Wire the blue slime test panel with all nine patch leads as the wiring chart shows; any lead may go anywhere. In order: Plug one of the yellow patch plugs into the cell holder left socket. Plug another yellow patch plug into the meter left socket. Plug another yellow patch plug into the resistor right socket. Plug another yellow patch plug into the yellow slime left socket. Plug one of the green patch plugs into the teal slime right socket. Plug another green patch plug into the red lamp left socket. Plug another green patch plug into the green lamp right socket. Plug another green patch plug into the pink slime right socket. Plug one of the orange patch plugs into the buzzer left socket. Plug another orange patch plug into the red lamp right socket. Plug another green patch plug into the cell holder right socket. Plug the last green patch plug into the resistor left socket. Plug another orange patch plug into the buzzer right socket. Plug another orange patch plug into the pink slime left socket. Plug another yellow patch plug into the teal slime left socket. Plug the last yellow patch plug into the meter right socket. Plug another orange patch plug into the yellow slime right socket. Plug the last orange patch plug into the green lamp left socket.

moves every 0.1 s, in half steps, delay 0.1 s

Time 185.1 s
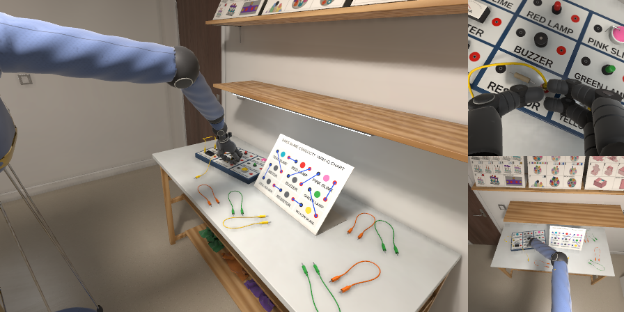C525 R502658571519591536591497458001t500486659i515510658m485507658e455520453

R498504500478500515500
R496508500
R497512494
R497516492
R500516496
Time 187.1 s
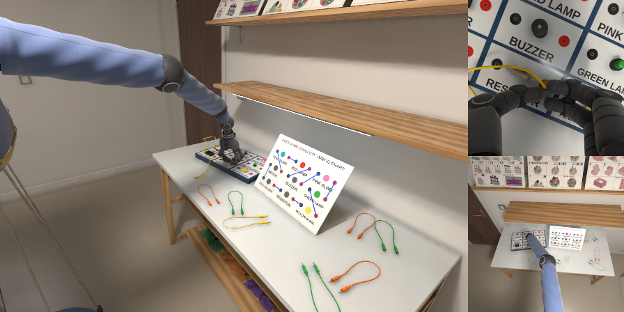C525 R502659571511597524591500458002t500485659i515510656m485507658e446525462

R496496500t500496500i500504501m500505500
R496492498t500493500i500508502m500510501
R495488495i500512504m500510502
R495484489i500508504m500508502
R490476483t500499500m500505501
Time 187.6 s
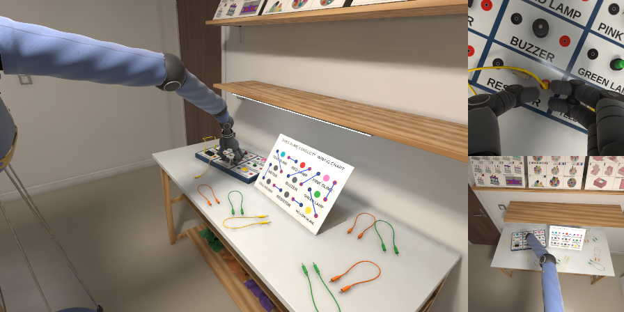C525 R502658570511597523591500458018t500478659i515519658m485517659e448523461

R487466477e524462481
R485446472
R484428470
R485410476
R488400481
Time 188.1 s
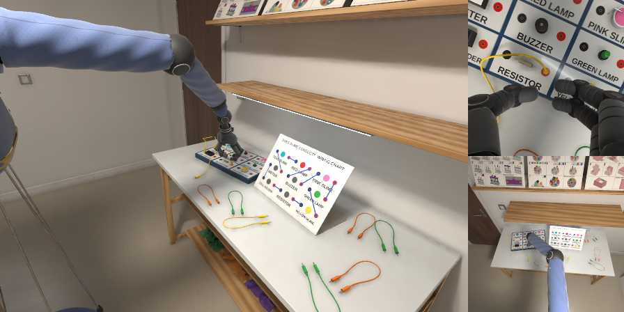C525 R499648564512596524591499458021t500477659i515521660m485521660e456508453

R493400491
R496410498
R496432502
R498454502
R498478500
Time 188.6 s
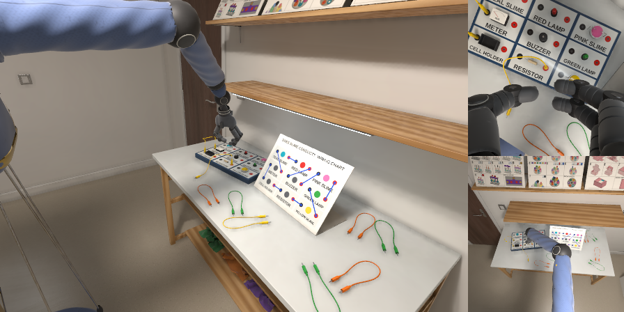C525 R498624562511596524591500458021t500477659i515521660m485521660e461489446

hold
hold
hold
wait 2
R494498499
hold
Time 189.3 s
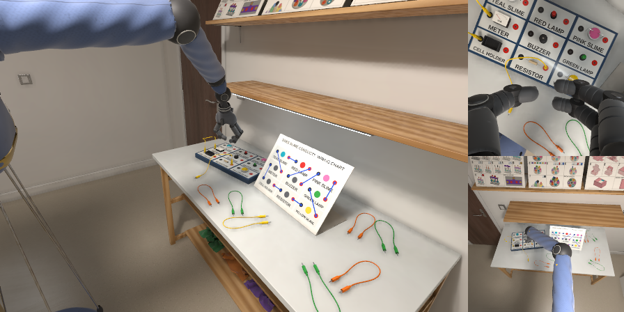C525 R498622562511597523591500458021t500477659i515521660m485521660e461488446

hold
hold
B500500504
B500500516
B500500533
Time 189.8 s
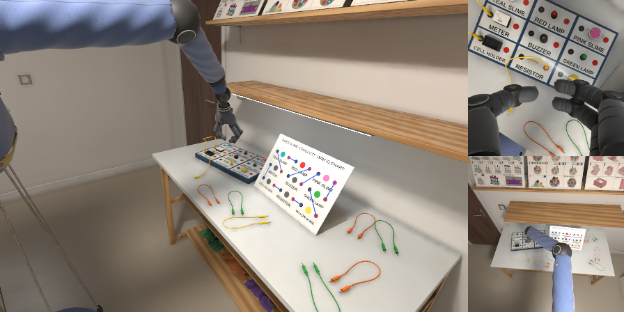C525 R496622564511597524591500459021t500477659i515521660m485521660e460488449

B501500549
B501500559
B501500565
B501500566
B501500562
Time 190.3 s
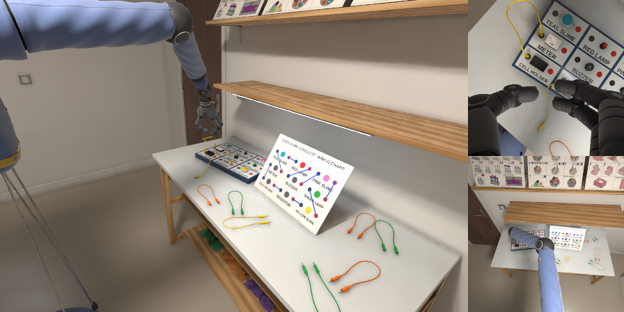C525 R460622601506597525598500478021t500477659i515521660m485521660e447488483

B501500551
B500501537
R500496498 B500501520
hold
hold
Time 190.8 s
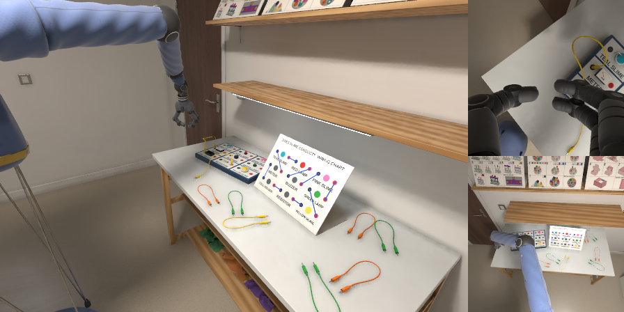C525 R432622621503597525600499492021t500477659i515521660m485521660e437488500

hold
hold
hold
R500498486498502500500
R508498467498506502500
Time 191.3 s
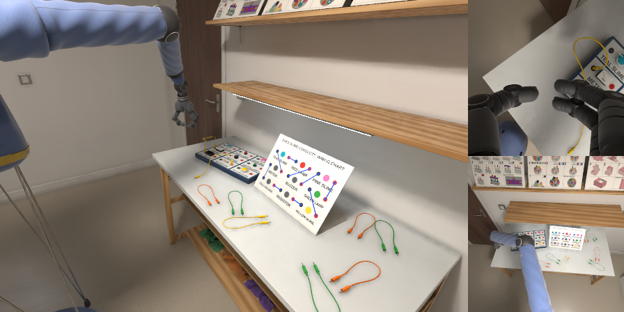C525 R432622621502597526600500492021t500477659i515521660m485521660e438488500

R519502441496514502500
R524508419493518505500
R532514397491524507500
R537520385489528507500
R538524381487530508500
